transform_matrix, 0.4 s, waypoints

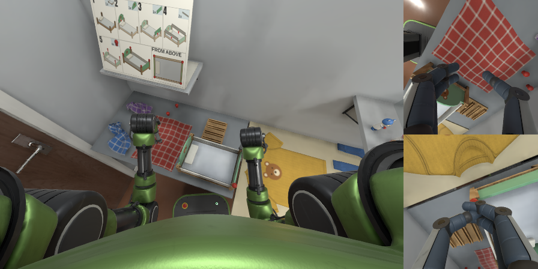R 390 -246 132, 0 0 -100, -80 61 0, 0, tips 0 12 132, 12 -5 134, -12 -6 134. L 463 208 171, 0 0 -100, 98 21 0, 42, tips 0 30 145, 12 -29 147, -12 -29 147. Base. Camera 95 -3 844, 47 -3 -88, -6 -100 0
right matrix: -0.605 -0.796 0.000 0.390 -0.796 0.605 0.003 -0.246 -0.003 0.002 -1.000 0.132; gripper: 0.000; thumb: 0.000 0.012 0.132; index: 0.012 -0.005 0.134; middle: -0.012 -0.006 0.134
left matrix: -0.215 0.977 -0.003 0.463 0.977 0.215 -0.001 0.208 -0.001 -0.003 -1.000 0.171; gripper: 0.042; thumb: 0.000 0.030 0.145; index: 0.012 -0.029 0.147; middle: -0.012 -0.029 0.147
base: 0.000 0.000 0.000

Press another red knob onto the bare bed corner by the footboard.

right matrix: -0.606 -0.796 0.003 0.388 -0.796 0.606 -0.002 -0.245 0.000 -0.004 -1.000 0.144; thumb: 0.000 0.000 0.141; index: 0.012 0.003 0.140; middle: -0.012 0.002 0.139
left matrix: -0.223 0.975 -0.003 0.464 0.975 0.223 -0.001 0.208 -0.001 -0.003 -1.000 0.172
